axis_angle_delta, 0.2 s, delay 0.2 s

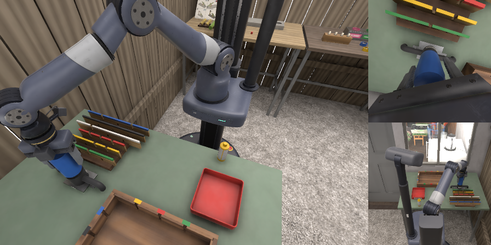R 589 -309 113, 0 0 -100, -54 84 -1, 68. Base. Camera 715 136 590, -64 -26 -72, -38 92 0

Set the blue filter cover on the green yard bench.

position: 0.0 0.0 -0.1; rotation: 0.99 0.14 0.01 0.3; gripper: 2.5
base: 0.0 0.0 0.0
